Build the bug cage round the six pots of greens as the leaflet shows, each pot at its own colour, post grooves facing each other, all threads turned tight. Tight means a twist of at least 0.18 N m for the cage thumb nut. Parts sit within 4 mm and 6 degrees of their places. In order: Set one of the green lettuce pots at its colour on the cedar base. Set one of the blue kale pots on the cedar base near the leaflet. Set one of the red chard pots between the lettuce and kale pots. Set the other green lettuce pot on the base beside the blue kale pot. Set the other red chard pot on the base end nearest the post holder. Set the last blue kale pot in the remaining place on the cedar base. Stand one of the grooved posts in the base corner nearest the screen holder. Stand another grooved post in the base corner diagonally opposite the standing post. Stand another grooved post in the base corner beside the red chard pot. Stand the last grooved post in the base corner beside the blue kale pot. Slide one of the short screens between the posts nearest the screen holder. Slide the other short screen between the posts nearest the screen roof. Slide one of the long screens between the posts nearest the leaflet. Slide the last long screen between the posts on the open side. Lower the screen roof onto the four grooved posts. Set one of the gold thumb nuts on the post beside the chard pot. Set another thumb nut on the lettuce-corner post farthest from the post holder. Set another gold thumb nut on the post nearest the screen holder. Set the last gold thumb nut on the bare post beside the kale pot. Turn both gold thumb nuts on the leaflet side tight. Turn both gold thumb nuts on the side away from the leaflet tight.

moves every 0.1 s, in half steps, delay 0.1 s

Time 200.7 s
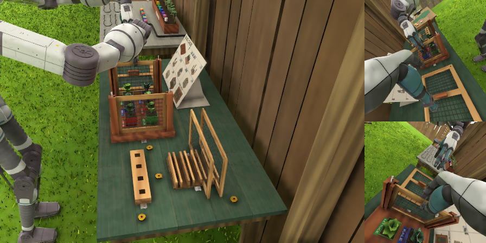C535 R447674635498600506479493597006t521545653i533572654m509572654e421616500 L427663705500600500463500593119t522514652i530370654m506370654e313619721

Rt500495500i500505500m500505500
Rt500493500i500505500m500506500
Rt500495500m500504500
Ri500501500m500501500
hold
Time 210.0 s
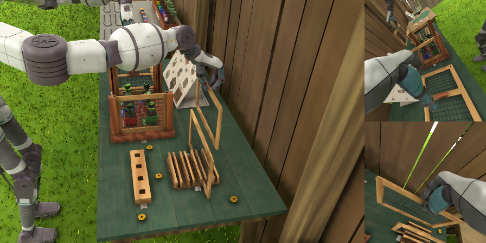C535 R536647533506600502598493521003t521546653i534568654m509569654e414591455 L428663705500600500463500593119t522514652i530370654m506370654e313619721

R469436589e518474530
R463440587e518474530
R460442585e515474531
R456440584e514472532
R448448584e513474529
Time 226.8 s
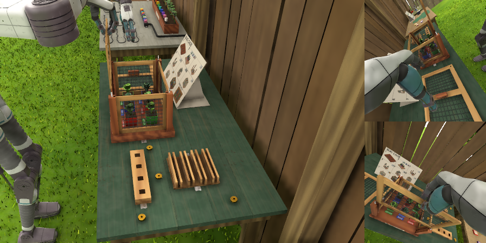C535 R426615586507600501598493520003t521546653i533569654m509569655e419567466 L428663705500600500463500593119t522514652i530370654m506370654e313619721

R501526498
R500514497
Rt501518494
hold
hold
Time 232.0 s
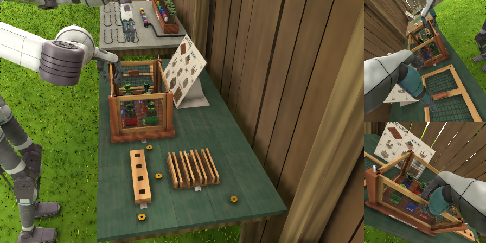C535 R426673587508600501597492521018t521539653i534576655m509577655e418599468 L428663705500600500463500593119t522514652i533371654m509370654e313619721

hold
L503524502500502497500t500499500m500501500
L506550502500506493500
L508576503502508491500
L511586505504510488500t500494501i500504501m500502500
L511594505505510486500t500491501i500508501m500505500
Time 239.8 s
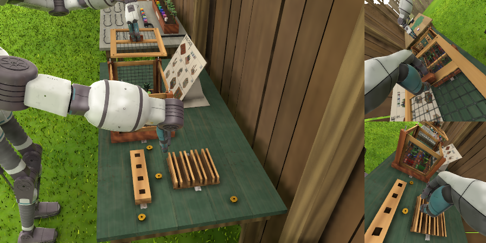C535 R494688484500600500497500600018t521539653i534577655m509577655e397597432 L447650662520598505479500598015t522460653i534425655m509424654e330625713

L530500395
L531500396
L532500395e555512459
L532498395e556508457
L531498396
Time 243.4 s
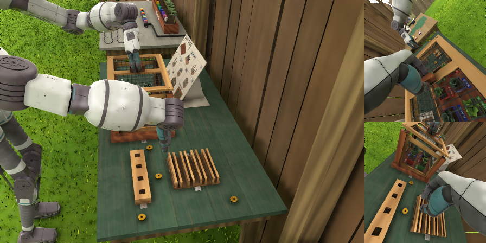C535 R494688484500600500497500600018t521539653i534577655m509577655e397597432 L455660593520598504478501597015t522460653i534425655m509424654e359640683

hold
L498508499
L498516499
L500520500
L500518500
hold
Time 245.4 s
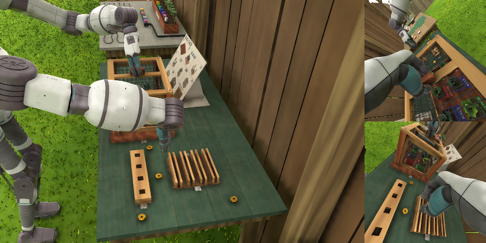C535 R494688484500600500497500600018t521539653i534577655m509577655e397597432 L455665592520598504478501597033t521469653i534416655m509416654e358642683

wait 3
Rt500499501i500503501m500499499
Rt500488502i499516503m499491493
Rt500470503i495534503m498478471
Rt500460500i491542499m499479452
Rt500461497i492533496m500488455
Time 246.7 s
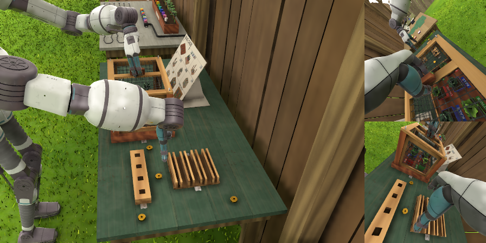C535 R494688484500600500497500600084t521487652i522629653m508554594e397597432 L455665592521598504478501597034t521469653i534415655m509415655e358642683

R487518463500512500500t500509502i499494502 L499458502
R480532436500520500500t500512501i499491502 L495440516497492500500
R474542417500526500500t500511501i500490501 L488436541497478500500
R470546409500530500500t500508500i500490500e449504451 L482452569496466499500
R469544408500532500500e450500453 L477480589493458500500e434492563
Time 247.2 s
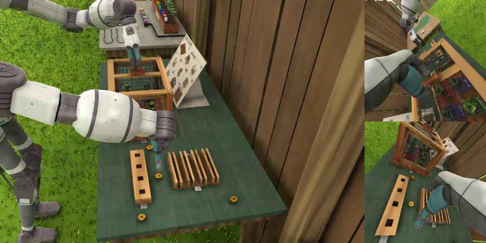C535 R490695472500600500511500599069t521498653i521618656m508554593e390599425 L454654597520598504470502595034t521469653i534415655m509415655e357638687

R469546408500530500500i500494499e451504459 L474506600492454501500
R472544410500530497500t500500498i500493500e453506463 L474514603494452501500
R471550407498532499500t500504499i500490495e455508467 L475522601493452502500
R471548404500532500500t500508500i501490490e458508469 L477520599493452502500
R474544414500528500500t500509498i502491485e465508477 L475520598493452502500
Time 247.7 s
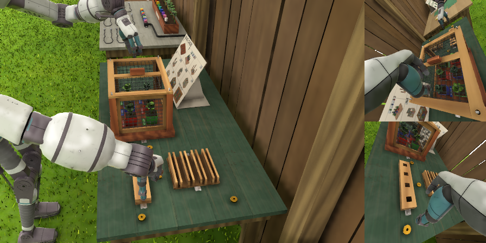C535 R482707447500600500539500592055t521504653i521605654m508554593e377600414 L447654623517598506433507574034t521469653i534415655m509415655e336637703

R479536430498522499500t501510492i503492485e473506483 L475520598495452504500
R488520456500514497500t502511485i501496492 L478524598495454504500
R491512481500506500500t502510482i501496496 L477542595494456505500
Rt502508488i501496499 L479552589494458505500
R502500501t501504494 L480558585495460504500
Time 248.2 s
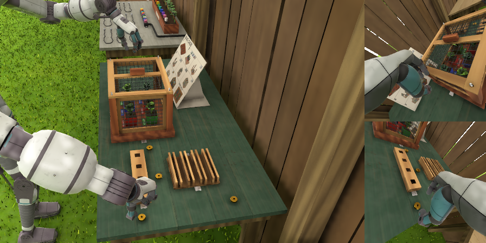C535 R477715431500600500555500584032t524522639i524592636m508554593e371602410 L441661649511599506408508538034t521469653i534415655m509415655e316637712

Rt500503498 L481564580496462505500
L481564580495462506500
Rt500502500 L481564580495462506500
L481566580495462506500
L482560571496466505500
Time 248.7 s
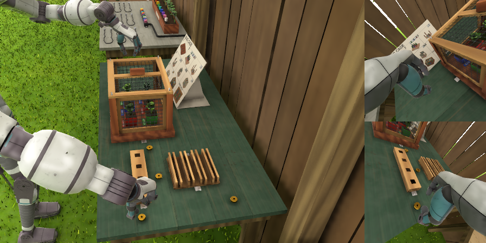C535 R477715431500600500555500584024t524527633i525589635m508554593e371602410 L435677672504600502400504501034t521469653i534415655m509415655e301638715

L486548559496472505500
L490530540498482503500
L495514516
L500502503503498500500
hold
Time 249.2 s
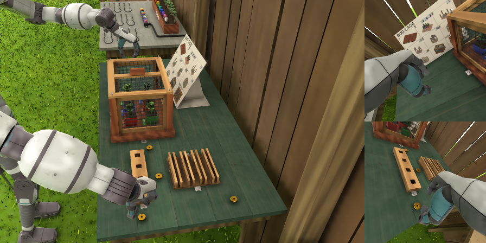C535 R477715431500600500555500584024t524528633i525589635m508554593e371602410 L431688685500600499402500480034t521469653i534415655m509415655e295639715

hold
R499520502
R498540503
R498552503
R499550502
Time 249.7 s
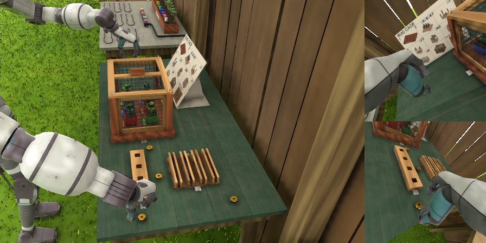C535 R477720431500600500554500584024t524528633i525589635m508554593e372605412 L431688685500600500402500480034t521469653i534415655m509415655e296640714

R499544502e502536514
R498534499e499534512
R500526500e500526510
R501520498e500518507
R498514499e499512504
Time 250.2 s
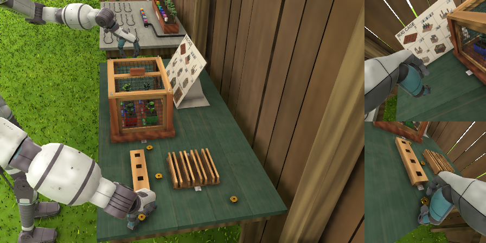C535 R477730432500600500555500584024t524528633i525589635m508554593e374613416 L432688685501600500402501480034t521469653i534415655m509415655e296640714

hold
hold
Rt500501500i500498500
Rt500504500i500495500
Rt500504500i500495500
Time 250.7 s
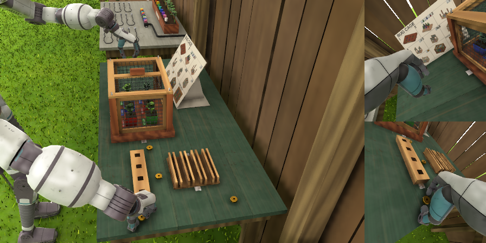C535 R476732431500600500555500584023t524528633i525588635m508554593e374615416 L431688685500600500402500480034t521469653i534415655m509415655e296640714

Rt500504500i501495500
Ri501495500
Rt500502500i501495500
Rt500502500i501495500
Rt500503500i500495500
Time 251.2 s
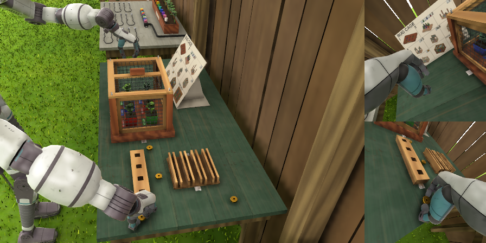C535 R477732431500600500555500584014t524533633i526580635m508554593e374615416 L432688685500600500402500480034t521469653i534415655m509415655e296640714

Rt500504500i499500500
Rt500501499i500499499m500500499
Rt500502498i501497498m500500496
hold
Rt500503499i500496499m500500496
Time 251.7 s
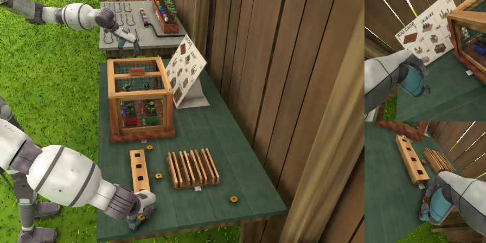C535 R477732431500600500555500584011t524535633i526578635m508554592e374615416 L432688685500600500402500480034t521469653i534415655m509415655e296640714

Ri500496499m500500496
Rm500500496
Rm500500496
hold
Rm500500496
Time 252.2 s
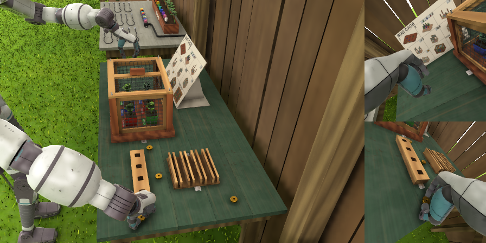C535 R477732431500600500555500584010t524535633i526577635m508554585e374615416 L432688685500600500402501480034t521469653i534415655m509415655e296640714

R500494500
R500484503
R498470506
R495458514
R487442535
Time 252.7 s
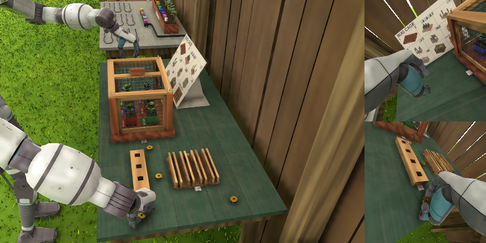C535 R477729432500600500555500584010t524535633i526578635m509554581e373612414 L432688685500600500402500480034t521469653i534415655m509415655e296640714

R479432559
R472432576
R468440584e475450474
R468444588
R468446588
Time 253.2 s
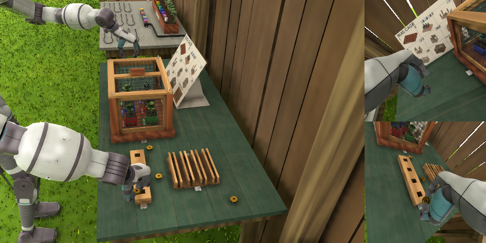C535 R471712448501600499555500584010t524535633i526578635m509554581e365599406 L431688685500600500402501480034t521469653i534415655m509415655e296640714

R467448590500496503500
R468448591500490503500
R468446591502482501500
R467448590502478501500
R469446589502476501500e514488505
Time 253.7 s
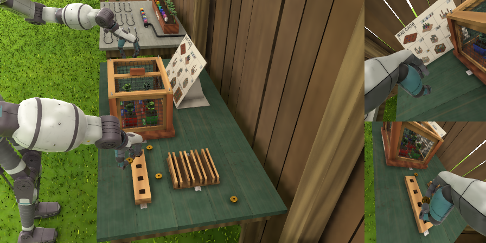C535 R462698472500600499549501587010t524535633i526578635m509554581e362593403 L432688685500600500402500480034t521469653i534415655m509415655e296640714

R469448589502474501500e518488509
R468448591502472501500e522494511
R467448590502474501500e523496512
R467448590500474503500
R469446589502474501500
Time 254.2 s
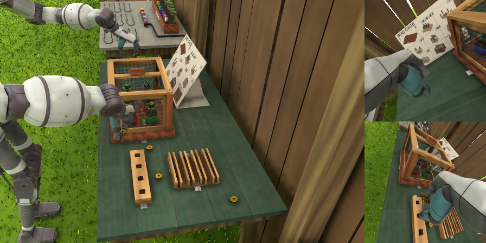C535 R453684497501600499527500596010t524535633i526577635m509554581e366590405 L431688685500600500402500480034t521469653i534415655m509415655e296640714

R469446589502474501500
R467448590502474501500
R468448591502474501500e545494530
R468448591500474503500e550492534
R468450591499474502500e553496539
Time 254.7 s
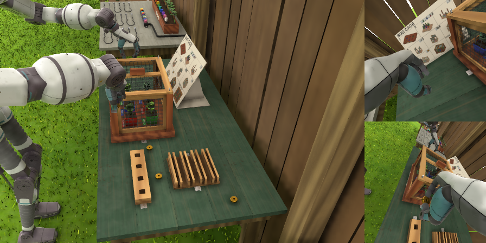C535 R444669521501600500503500600010t524535633i526577635m509554581e376590411 L432688685500600500402500480034t521469653i534415655m509415655e296640714

R467460590500474500500e555500543
R472472579502478501500e549502541
R478484563502482501500e540504537
R487494535
hold
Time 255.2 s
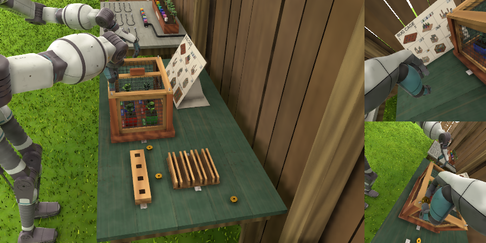C535 R436660543500600499481501598010t524535633i526577635m509554581e389590422 L432688685500600500402500480034t521469653i534415655m509415655e296640714

hold
hold
hold
hold
R500518497
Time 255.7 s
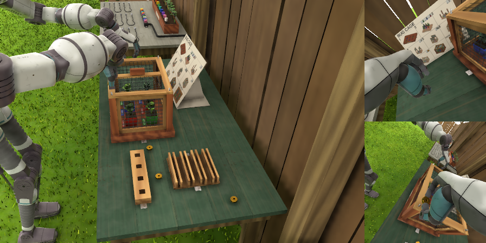C535 R436659544500600500480500598010t524535633i526577635m509554581e389590422 L432688685500600500402501480034t521469653i534415655m509415655e296640714

R498534496498498499500
R498532496
R500520497
R498516499
R500514500
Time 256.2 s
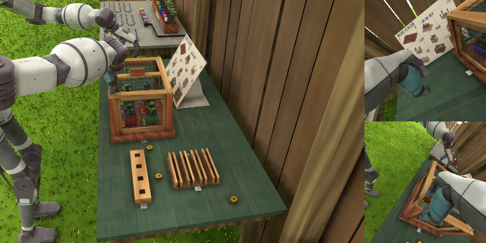C535 R436665543501600499479501598010t524535633i526577635m509554581e389592423 L432688685500600500402501480034t521469653i534415655m509415655e296640714

R502512501
R500512500
hold
R500502500
hold
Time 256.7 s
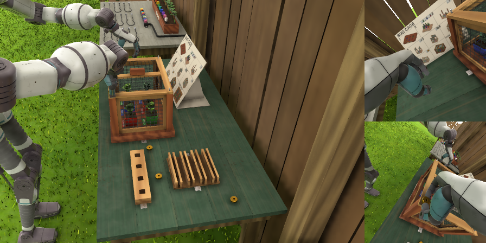C535 R436669543501600499479501598010t524535633i526578635m509554581e389594423 L432688685500600500402500480034t521469653i534415655m509415655e296640714

hold
Rt500501499m500501500
Rt500501500i500499500
Rt500499500i500501500m500499500
Rm500499500
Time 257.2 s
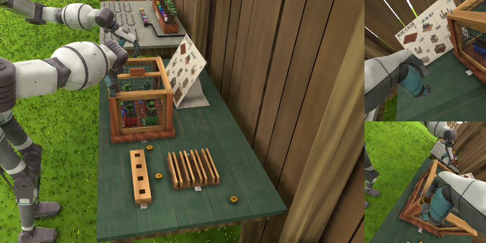C535 R436669544501600499479501598011t524535633i526578636m508555581e389594423 L432688685500600500402500480034t521469653i534415655m509415655e296640714

Rt500499500i500501500
Rt500499500
Rt500496500i500503500
Rt500495500i499507499m500500503
Rt500497500i499506499m500500507
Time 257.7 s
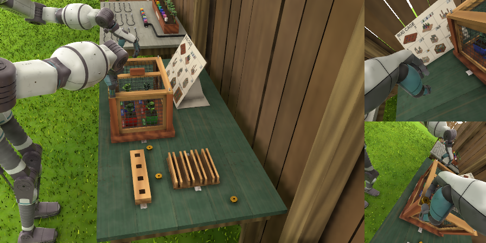C535 R436669544501600499479501598014t524533633i526580636m509554581e389594423 L432688685500600500402501480034t521469653i534415655m509415655e296640714

Rt500500499m500500508
Rt500501500m500500507
Rm500501505
hold
hold
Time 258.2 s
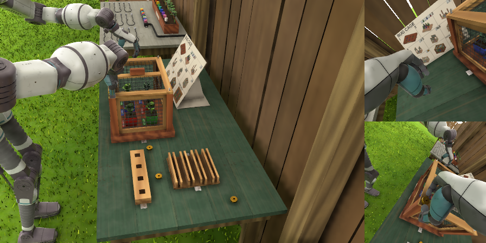C535 R436669544501600499479501598019t524530633i525586635m508554591e389594423 L432688685500600500402500480034t521469653i534415655m509415655e296640714

R500478500
R500454500
R500442500e499474494
R498450499e500474497
R500472500
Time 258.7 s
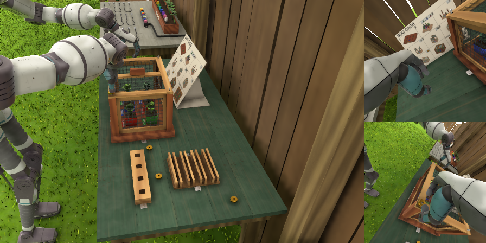C535 R436661544501600499479501598020t524530633i525586635m508555592e389590422 L432688685500600500402501480034t521469653i534415655m509415655e296640714

R502490501
R500502500
hold
hold
hold
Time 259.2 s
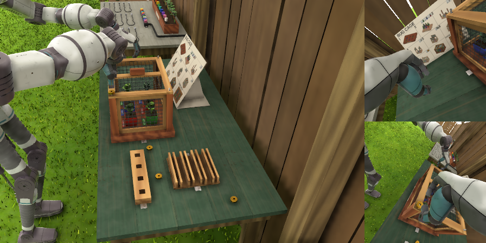C535 R436657543501600499479501598020t524530633i525586635m508555592e389589422 L432688685500600500402500480034t521469653i534415655m509415655e296640714

B504500500
B516499500
B532498499
B545498499
B552498499
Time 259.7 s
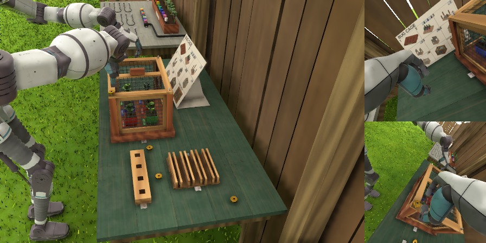C535 R440656544502600499479501598020t524530633i525586635m508555592e395589423 L436687685502600500402502480034t521469653i534415655m509415655e302640715

B550497499
B541497499
B527499499
hold
hold
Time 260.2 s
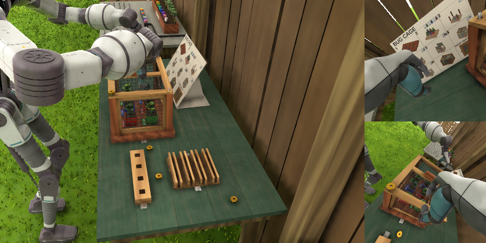C535 R467658548500600499480501598020t524530633i525586635m508555592e418589426 L463689689500600500402500480034t521469653i534415655m509415655e326640719

hold
hold
hold
hold
hold
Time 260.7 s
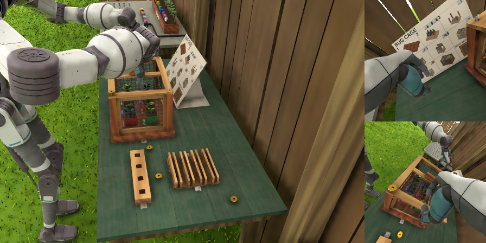C535 R464657547501600499480501598020t524530633i525586635m508555592e418589426 L461688689501600500402501480034t521469653i534415655m509415655e326640719

hold
hold
hold
R511514481500486500500t500498500i500502500
R524530461500470500500t500497500i500503500
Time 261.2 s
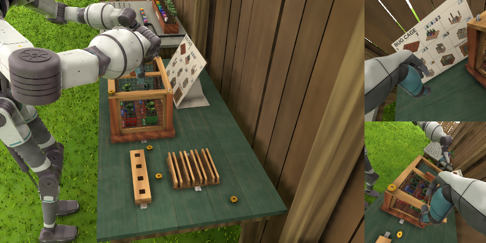C535 R465657547501600499480501598020t524530633i525586635m508555592e418589426 L462688689501600500402501480034t521469653i534415655m509415655e326640719

R530546445502458501500
R531558441502454501500
R526574447500458500500e516524522
R522584459499468502500e519526524
R515592473497478500500e517532525
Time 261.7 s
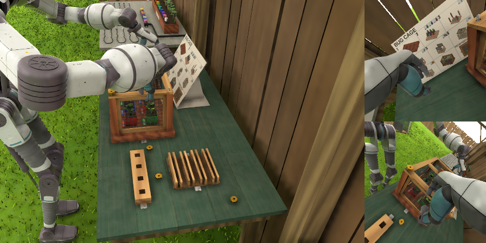C535 R472670534500600501447499585024t524528633i525589635m508555592e420595429 L462688689500600500402500480034t521469653i534415655m509415655e326640719

R509600484497486500500e513538522
R507596490498492499500e509536522
R503600492498496499500e507540520
R502598494500496497500e506540522
R502596494500494500500e507540525
